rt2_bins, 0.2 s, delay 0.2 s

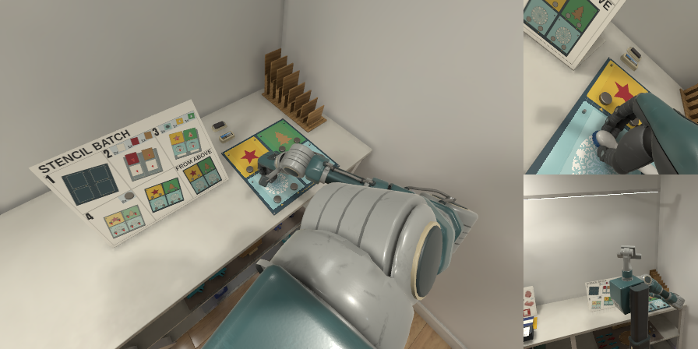R 351 -381 24, 0 -1 -100, 98 -19 0, 16, tips 15 28 124, 23 59 126, 6 59 125, -11 43 56, -22 42 51. Base. Head -49 57. Camera 96 -58 672, 36 -41 -84, -76 -66 0

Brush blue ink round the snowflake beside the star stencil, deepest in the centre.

0 118 135 128 128 128 128 253 128 128 128 128 128 128 128 128 128 128 128 128 128 128 128 128 128 128 128 128
